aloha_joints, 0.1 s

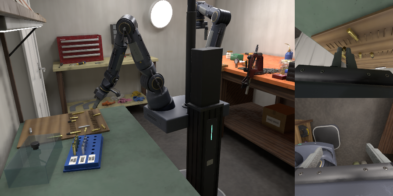R joints 51 -12 38 80 -12 106 -17, 302 -347 407, 0 0 -100, 0 -100 0, 110. L joints 90 4 40 138 54 -16 119, 267 489 64, 32 43 -84, -79 61 1, 10. Torso joints 528. Base. Camera -1065 839 547, 84 -45 -31, -48 -88 -4
[1.566, 0.066, 0.693, 2.401, 0.942, -0.285, 2.071, 0.09, 0.883, -0.218, 0.666, 1.389, -0.216, 1.841, -0.290, 1.00, 0.528, 0.000, 0.000, 0.000]

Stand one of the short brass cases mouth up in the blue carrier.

[1.615, 0.004, 0.616, 2.376, 1.097, -0.080, 1.772, 0.00, 0.883, -0.218, 0.666, 1.389, -0.215, 1.841, -0.290, 1.00, 0.528, 0.000, 0.000, 0.000]
